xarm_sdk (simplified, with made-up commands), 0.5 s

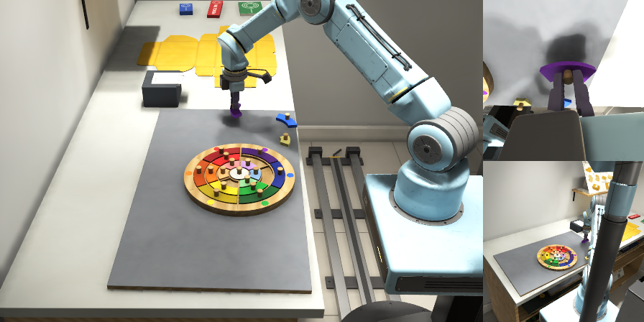R 514 -421 71, 1 0 -100, 29 -96 0, 13. Base. Camera 468 958 859, 2 -81 -58, -100 -2 0
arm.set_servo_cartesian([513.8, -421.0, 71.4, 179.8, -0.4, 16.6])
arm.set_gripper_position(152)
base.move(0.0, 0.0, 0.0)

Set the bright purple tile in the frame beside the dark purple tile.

arm.set_servo_cartesian([493.8, -329.7, 108.6, 180.2, -0.2, -34.1])
arm.set_gripper_position(2)
base.move(0.0, -0.1, 0.0)
